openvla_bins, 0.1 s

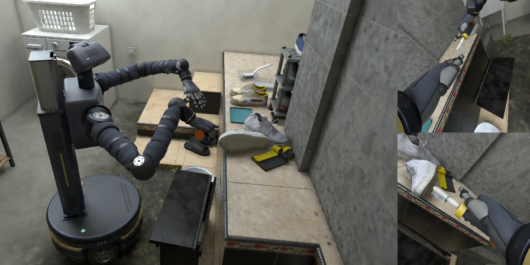R 40 39 1331, 15 86 48, 99 -10 -12, 0, tips 65 96 78, 21 42 88, 5 38 83, -11 38 76, -29 41 67. L -56 -142 1567, -9 93 35, -59 -33 73, 29, tips 55 -104 75, 26 -141 100, 4 -154 102, -18 -145 98, -40 -123 85. Base. Camera 1564, 6 -85 -53

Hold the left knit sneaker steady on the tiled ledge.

128 128 128 128 128 128 0 128 128 128 128 128 128 128 128 128 128 128 128 128 128 128 128 128 128 128 128 128 76 128 128 128 128 126 126 128 128 128 128 128 128 128 128 128 128 128 126
